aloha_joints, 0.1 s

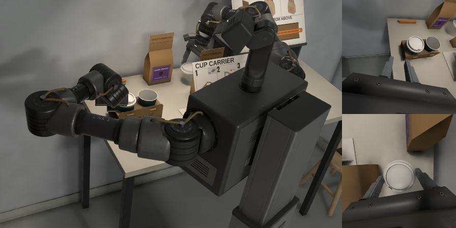R joints 102 42 -131 60 -53 38 -145, 621 -450 88, 6 30 -95, 99 -17 1, 86. L joints 88 37 -87 128 -62 -36 -45, 535 103 178, 57 -42 -71, -59 -81 0, 30. Torso joints 690. Base. Camera -492 1005 1191, 50 -62 -60, -71 -70 12
[1.529, 0.644, -1.519, 2.233, -1.084, -0.620, -0.790, 0.27, 1.772, 0.740, -2.278, 1.047, -0.933, 0.669, -2.528, 0.78, 0.690, 0.000, 0.000, 0.000]

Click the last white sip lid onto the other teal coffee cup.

[1.529, 0.645, -1.519, 2.233, -1.084, -0.619, -0.791, 0.27, 1.889, 0.757, -2.209, 1.165, -1.041, 0.602, -2.353, 0.65, 0.689, 0.000, 0.000, 0.000]
